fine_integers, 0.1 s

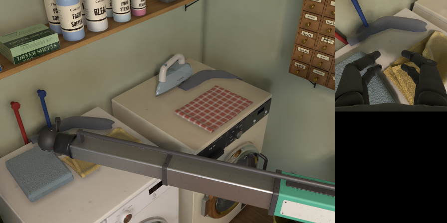R 1151 354 83, 55 -48 -69, -66 -75 0, 46, tips 18 -31 146, 18 31 147, -18 31 147, -18 -31 147. Camera 73 839 1062, 57 -56 -60, -71 -70 -2
115083,35426,8256,24871,-9288,10711,4607,1842,-3099,14640,1842,3108,14666,-1842,3122,14673,-1842,-3128,14686

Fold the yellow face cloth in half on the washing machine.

115081,35414,8060,24879,-9270,10717,4577,1842,-3158,14635,1842,3084,14665,-1842,3181,14666,-1842,-3102,14685
